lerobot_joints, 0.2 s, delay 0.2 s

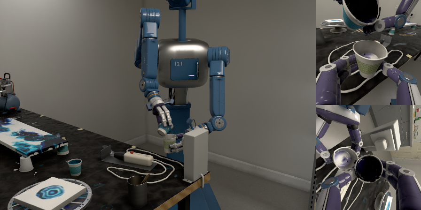R joints 137 -5 123 -26 38 20, 600 -146 169, 69 27 -67, 67 11 74, 40, tips 0 -28 145, 12 28 146, -12 28 146. L joints 102 -18 80 111 -64 -68, 575 -120 77, 17 -92 -34, -98 -18 0, 45, tips 0 31 146, 12 -32 146, -12 -30 147. Torso joints 738. Camera 1845 -261 586, -97 6 -25, 7 100 -1
{"right_j1.pos": 137.0, "right_j2.pos": -5.5, "right_j3.pos": 123.2, "right_j4.pos": -25.8, "right_j5.pos": 37.7, "right_j6.pos": 20.1, "right_grip.pos": 31, "right_thumb_x.pos": 0.0, "right_thumb_y.pos": -28.5, "right_thumb_z.pos": 145.4, "right_index_x.pos": 11.5, "right_index_y.pos": 28.2, "right_index_z.pos": 146.3, "right_middle_x.pos": -11.5, "right_middle_y.pos": 28.4, "right_middle_z.pos": 146.2, "left_j1.pos": 101.6, "left_j2.pos": -18.4, "left_j3.pos": 79.8, "left_j4.pos": 110.6, "left_j5.pos": -64.4, "left_j6.pos": -68.4, "left_grip.pos": 36, "left_thumb_x.pos": 0.0, "left_thumb_y.pos": 31.4, "left_thumb_z.pos": 145.6, "left_index_x.pos": 11.5, "left_index_y.pos": -32.4, "left_index_z.pos": 146.4, "left_middle_x.pos": -11.5, "left_middle_y.pos": -29.6, "left_middle_z.pos": 146.6, "t1.pos": 738.4}

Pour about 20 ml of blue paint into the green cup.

{"right_j1.pos": 137.9, "right_j2.pos": 5.7, "right_j3.pos": 115.9, "right_j4.pos": -63.7, "right_j5.pos": 26.5, "right_j6.pos": 56.5, "right_grip.pos": 20, "right_thumb_x.pos": 0.0, "right_thumb_y.pos": -23.4, "right_thumb_z.pos": 143.9, "right_index_x.pos": 11.5, "right_index_y.pos": 25.6, "right_index_z.pos": 145.8, "right_middle_x.pos": -11.5, "right_middle_y.pos": 24.8, "right_middle_z.pos": 145.5, "left_j1.pos": 101.6, "left_j2.pos": -18.4, "left_j3.pos": 79.8, "left_j4.pos": 110.6, "left_j5.pos": -64.5, "left_j6.pos": -68.5, "left_grip.pos": 24, "left_thumb_x.pos": 0.0, "left_thumb_y.pos": 26.2, "left_thumb_z.pos": 144.7, "left_index_x.pos": 11.5, "left_index_y.pos": -28.0, "left_index_z.pos": 145.7, "left_middle_x.pos": -11.5, "left_middle_y.pos": -26.1, "left_middle_z.pos": 146.0, "t1.pos": 738.4}
